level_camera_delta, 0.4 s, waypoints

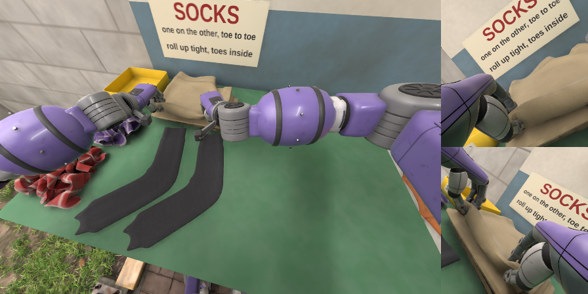R -45 357 386, -15 90 41, -32 -43 84, 8, tips 17 36 124, 21 60 126, 4 58 125, -13 58 121. L -218 356 428, 7 90 43, -14 44 -89, 4, tips 18 -41 123, 21 -61 126, 4 -59 125, -13 -57 122. Base. Head 0 55. Camera 1234, 0 82 57, 100 0 0

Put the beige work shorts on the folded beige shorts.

R501499497498500499518t495488500i500507499m500508500r500509500 L500499496497500501520t496516502i500494499m500495500r501491499 B500500500
